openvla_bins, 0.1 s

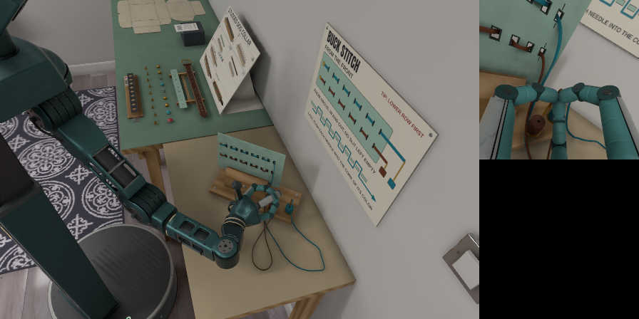R 112 100 980, 81 -41 42, 59 62 -53, 2, tips 0 -11 136, 7 4 137, -8 4 137. Base. Camera 889, 4 -67 -74

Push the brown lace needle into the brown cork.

128 129 130 128 126 130 1 128 128 128 128 128 128 128 128 128 128 128 128
